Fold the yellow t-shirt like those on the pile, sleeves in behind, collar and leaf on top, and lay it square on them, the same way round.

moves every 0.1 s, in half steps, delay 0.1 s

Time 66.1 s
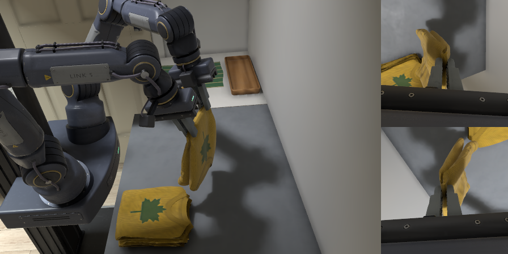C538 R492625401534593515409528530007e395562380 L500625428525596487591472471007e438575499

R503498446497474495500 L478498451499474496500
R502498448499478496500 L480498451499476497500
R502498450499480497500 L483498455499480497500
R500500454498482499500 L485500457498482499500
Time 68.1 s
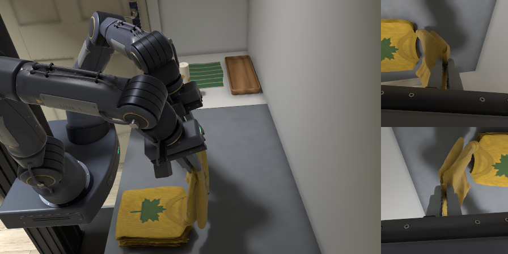C538 R493627375530592525405531499007e399563380 L493627403530595496595470501006e435582472

R497498503
hold
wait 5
R499498502500498500500
R501502503 L499502504
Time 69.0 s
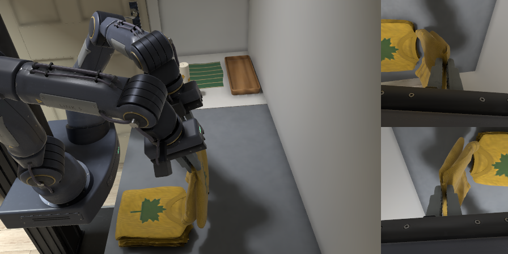C538 R493627375530592525405531499007e399563380 L493627403530595496595470501006e435582473

R503506503500498500500 L499506502499500497500
R505510504 L501508503e509502505
R506512502 L503512503
R504514501 L503516503
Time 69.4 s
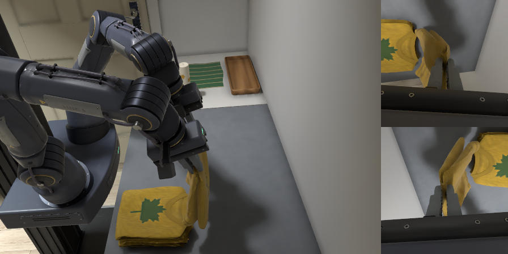C538 R494628376530592525405531498007e401563380 L493628403531595495595469501006e436581474

R501516503 L501518503
R499520504 L499520502
R497522503 L497522503
R489524501 L491524503
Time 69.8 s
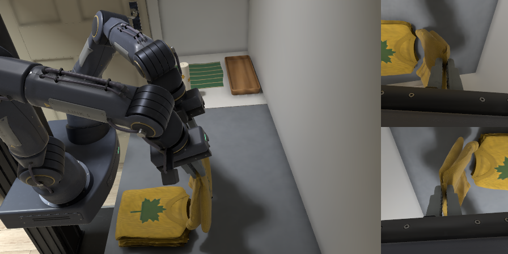C538 R495632376530592525405531498007e402563380 L494632403531595495595469501006e437582474

R480522502 L482522503
R476516503 L474518502
R472510501 L472512501
R470506501 L470506501499500502500
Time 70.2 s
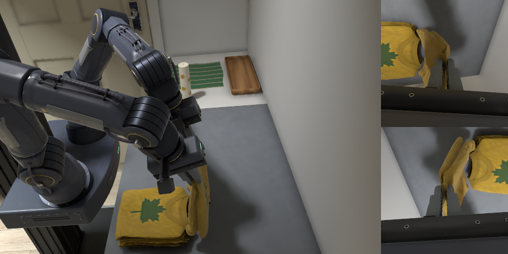C538 R492638376530592525405531498007e400563380 L491638403531595495595469501006e436581476

R468504502499500502500 L468504502
R466504501 L465504503
R466504501 L463504503499500502500
R466504501499500502500 L464504501
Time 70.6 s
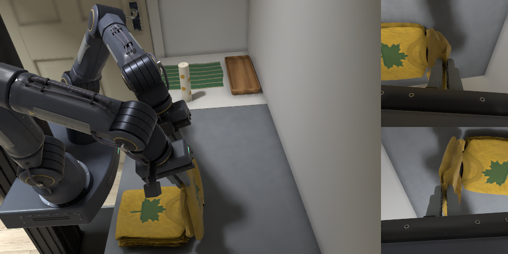C538 R485639376529592525405530498007e395563379 L484639403531595495595469501006e434578478

R468506502 L468506500501500503500
R470508503501500503500 L472508501
R470512501 L472512503499500502500
R472514501499500502500 L472516503
